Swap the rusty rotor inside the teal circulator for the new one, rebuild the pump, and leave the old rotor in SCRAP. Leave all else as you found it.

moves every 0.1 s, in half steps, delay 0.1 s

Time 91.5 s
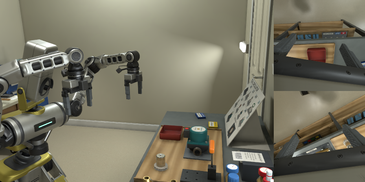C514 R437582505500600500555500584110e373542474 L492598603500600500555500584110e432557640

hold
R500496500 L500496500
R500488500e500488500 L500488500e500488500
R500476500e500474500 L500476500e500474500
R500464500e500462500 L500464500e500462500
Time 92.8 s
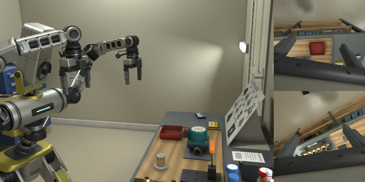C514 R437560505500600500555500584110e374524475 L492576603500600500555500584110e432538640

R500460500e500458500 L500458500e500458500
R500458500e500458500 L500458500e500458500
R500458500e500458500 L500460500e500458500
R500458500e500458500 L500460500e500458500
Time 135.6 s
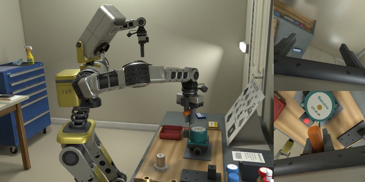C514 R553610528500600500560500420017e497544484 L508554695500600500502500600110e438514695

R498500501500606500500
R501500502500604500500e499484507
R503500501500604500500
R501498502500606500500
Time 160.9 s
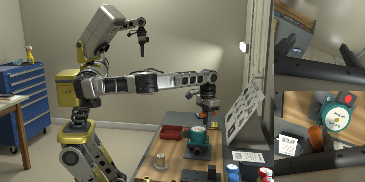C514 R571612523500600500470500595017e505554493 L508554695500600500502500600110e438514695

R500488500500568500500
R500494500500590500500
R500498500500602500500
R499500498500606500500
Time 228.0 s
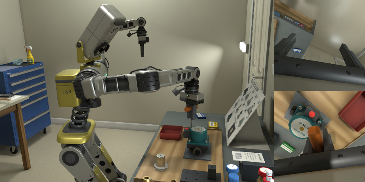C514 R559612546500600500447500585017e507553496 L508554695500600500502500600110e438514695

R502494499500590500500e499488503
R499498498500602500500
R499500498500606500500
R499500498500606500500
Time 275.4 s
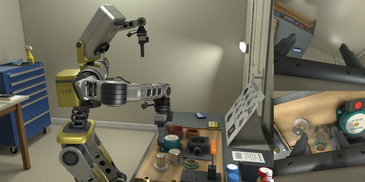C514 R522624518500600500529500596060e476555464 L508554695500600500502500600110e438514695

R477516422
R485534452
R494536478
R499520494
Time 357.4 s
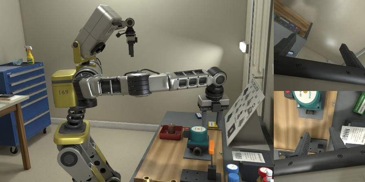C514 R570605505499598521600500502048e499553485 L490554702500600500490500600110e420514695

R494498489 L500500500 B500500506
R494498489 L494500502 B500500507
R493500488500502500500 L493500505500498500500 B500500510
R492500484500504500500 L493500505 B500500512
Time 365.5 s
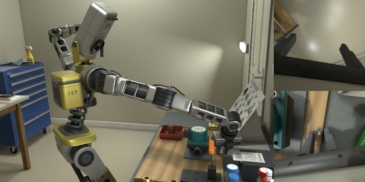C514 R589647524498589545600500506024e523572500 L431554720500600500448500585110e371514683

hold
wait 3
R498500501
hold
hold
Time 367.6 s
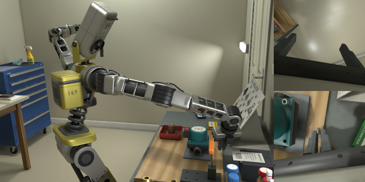C514 R589640524498589545600500506009e522569498 L431554720500600500448500585110e371514683

R500446500
R500462500
R500482500
hold
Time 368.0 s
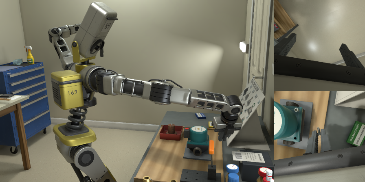C514 R589630524498589545600500506009e520565495 L431554720500600500448500585110e371514683

hold
R498498501505528517500
R494494502509556535500
R489486500510574550500
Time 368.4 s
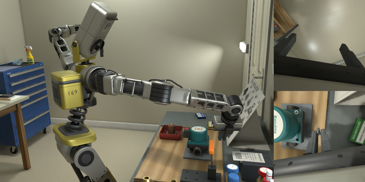C514 R588630524497588548599508492009e520565495 L431554720500600500448500585110e371514683

R485478500510584559500
R478474499509588566500
R475470498506586569500
R471472497505584572500
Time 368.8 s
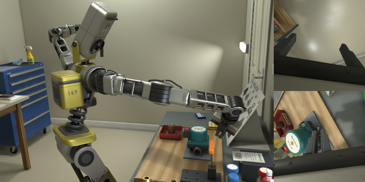C514 R584625524491581557565548441009e519565495 L431554720500600500448500585110e371514683

R469476498504582575500
R468486496501580578500
R470494496500578581500
R470500496498574581500
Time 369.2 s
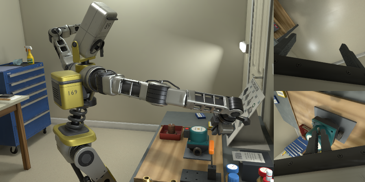C514 R578621523485573566489565425009e516565491 L431554720500600500448500585110e371514683

R472504497497572584500
R477506497494570587500e506500504
R482506499491564586500
R489502500493552575500
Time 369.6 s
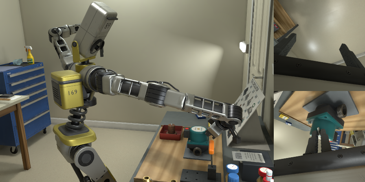C514 R572621522479564574421533448009e515566490 L431554720500600500448500585110e371514683

R494504501493540560500
R496510502495522535500
R498518501498508512500
R500518500
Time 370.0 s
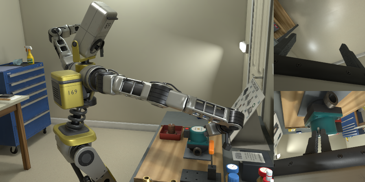C514 R571623523475559577405500469009e518567493 L431554720500600500448500585110e371514683

R500512500
hold
hold
hold
R503506501
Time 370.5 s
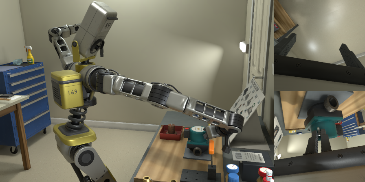C514 R571625523475559577405500469009e518568494 L431554720500600500448500585110e371514683

R503514501
R500516500
R500514500
R500512500
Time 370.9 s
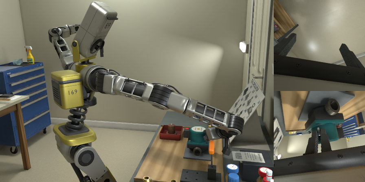C514 R571628523475559577405500469009e519569495 L431554720500600500448500585110e371514683

R500510500
R500506500
R500506500
hold
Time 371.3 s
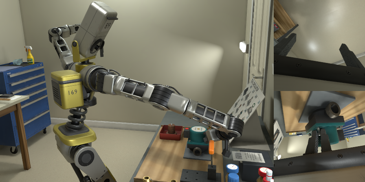C514 R571629523475559577405500469009e520570496 L431554720500600500448500585110e371514683

hold
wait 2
R499502498
R498504501
R498506501
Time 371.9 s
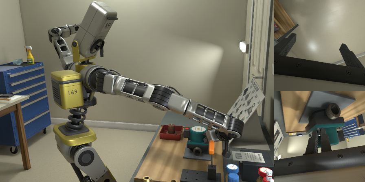C514 R571630522475559577405500469009e520571496 L431554720500600500448500585110e371514683

hold
hold
hold
R500500500500500500511
hold
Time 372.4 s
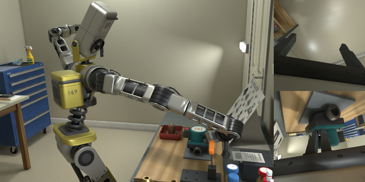C514 R571631523475559577405500469009e520571496 L431554720500600500448500585110e371514683

hold
hold
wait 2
R501480497500500500540
R501462497500500500540
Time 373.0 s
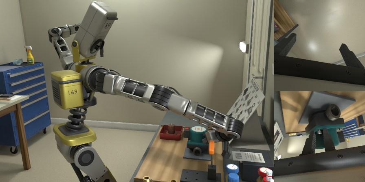C514 R571631523475559577405500469020e520571496 L431554720500600500448500585110e371514683

R501448497500500500540
R501440497499498498540
R501428497497488484500
R500418496494474466500
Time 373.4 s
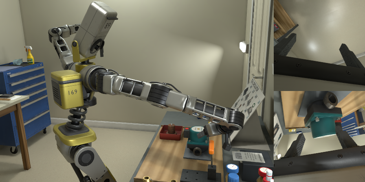C514 R571621522475559577405501469092e517567493 L431554720500600500448500585110e371514683

R499416487490456446500
R497420477487440429500
R494434455484430426500
R489450433482424432500
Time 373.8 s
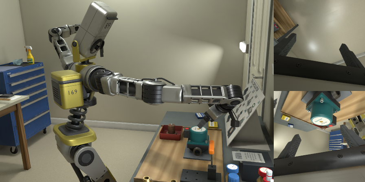C514 R571603519479573565425530442100e511561486 L431554720500600500448500585110e371514683

R485472415480420439500
R484490407478416444500
R482500403476414449500
R482500403474410455500e472518480
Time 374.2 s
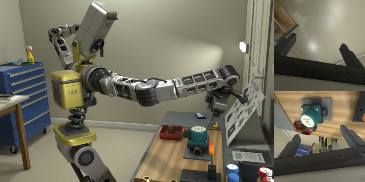C514 R568596503486589543488541410100e506561482 L431554720500600500448500585110e371514683

R481504406473408462500e473524483 Le500506500
R484508411471406467500
R489520424469404474500
R491532439468406481500
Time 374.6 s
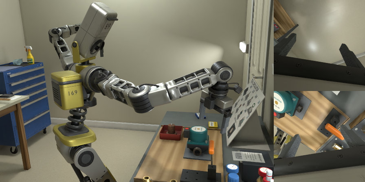C514 R565597483495598517558517420100e499566478 L431554720500600500448500585110e371514683

R495534463480418489500
R497528484492436497500
R500516496497464499500
R500506500500488500500
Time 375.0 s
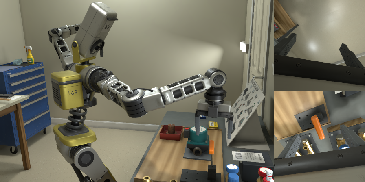C514 R563603474500600500594500465100e494568476 L431554720500600500448500585110e371514683

hold
hold
R496520500502500495460e482516494
R492540497505500491460e472526490
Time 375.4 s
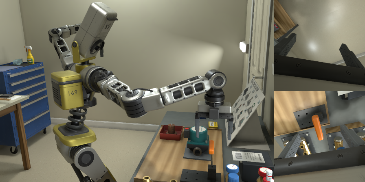C514 R563604474500600500595500470100e494568476 L431554720500600500448500585110e371514683

R491556495506500493460
R497560499503500497478
R503562501
R503562501
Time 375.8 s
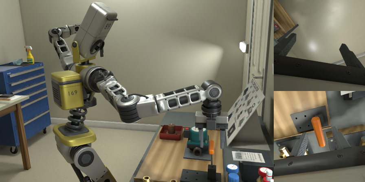C514 R562615473504600503595497470058e489572474 L431554720500600500448500585110e371515683

R503552501
R501536502
R501518502e498508501
hold
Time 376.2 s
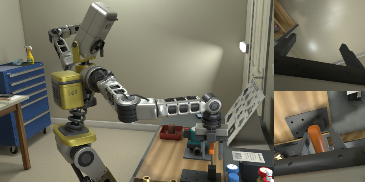C514 R563625474504600503595497470048e488572473 L431554720500600500448500585110e371515683

hold
hold
R500500500500500500460
R500500500500500500460
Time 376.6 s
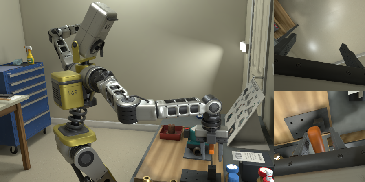C514 R563626474505600503595496470048e488573474 L431554720500600500448500585110e371515683

R500500500500500500460
hold
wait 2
R502486499
R502464499499500503500
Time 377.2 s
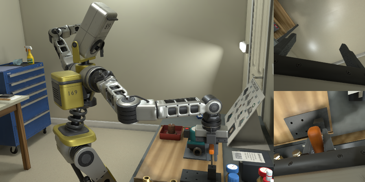C514 R563626474505600503595496470017e488573474 L431554720500600500448500585110e371515683

R503444501496500506500
R503432503494500507500
R504434505496488506500
R505442511499466503500
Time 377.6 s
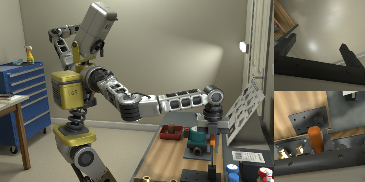C514 R563616474501600501595499470017e491571474 L431554720500600500448500585110e371515683

R512454534500446500500
R523468569500432500500
R532480595498426501500
R534490605498424501500
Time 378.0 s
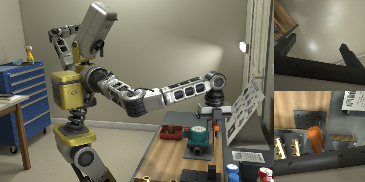C514 R566606481500600500600500506017e496567476 L431554720500600500448500585110e371515683

R534496605500424500500
R533496603503424501500
R533496603503424501500
R534496605502424499500e551470543
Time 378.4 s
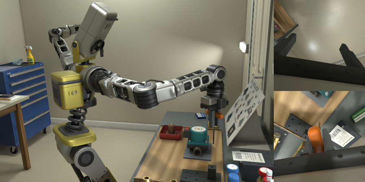C514 R573604503500600500581500559017e506562482 L431554720500600500448500585110e371514683

R532496606500424500500e548470547
R526496606500424500500e548470551
R510504600500424500500
R488514588502424499500
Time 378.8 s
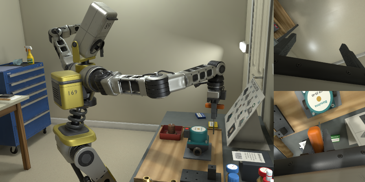C514 R580604526499600499537501593017e517556492 L431554720500600500448500585110e371515683

R477524562502430499500
R483528531502442499500
R493524509501462502500
R499512503501482502500
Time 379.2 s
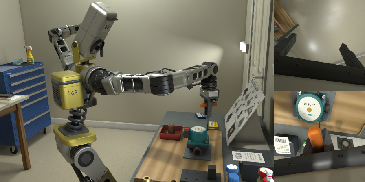C514 R577608540500600500487500599017e520556496 L431554720500600500448500585110e371514683

R500502500
hold
hold
hold
R502506499
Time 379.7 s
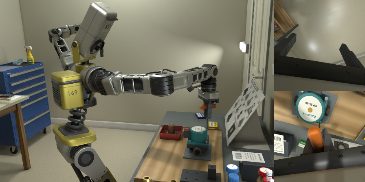C514 R577609540499600500479500598017e520556496 L431554720500600500448500585110e371514683

R502512499
R500514500
R500512500
R499508498499500498500
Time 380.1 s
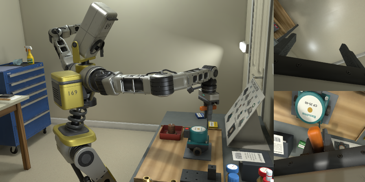C514 R577611540499600500479500598017e520557496 L431554720500600500448500585110e371514683

hold
hold
hold
R501502497500546500500
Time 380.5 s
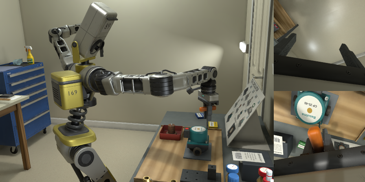C514 R577612540500600500479500598017e520557496 L431554720500600500448500585110e371514683

R501502497500590500500
R499504498500608500500e500496500
R499504498498608501500
R500504500498610501500
